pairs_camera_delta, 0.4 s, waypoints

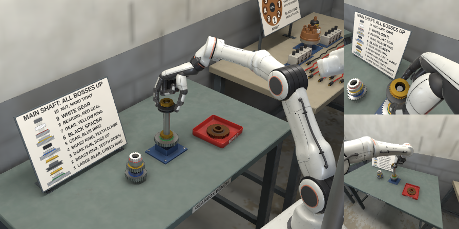R -20 -39 1859, -21 96 17, -88 -26 39, 42, tips 21 23 176, 22 108 178, 9 64 89, -14 61 79, -31 60 72. Base. Camera 1202, 1 -84 -54

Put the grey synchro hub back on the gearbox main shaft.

position x=+0 y=+25 z=+17 rotation rx=+0.0 ry=+0.4 rz=+0.3 grip=-15 thumb thumb_x=+4 thumb_y=+32 thumb_z=-6 index index_x=+4 index_y=-33 index_z=-8 middle middle_x=+0 middle_y=+0 middle_z=+0 ring ring_x=+0 ring_y=+0 ring_z=+0 little little_x=+1 little_y=-1 little_z=+0 | base forward=+0 left=+0 turn_left=+0.0
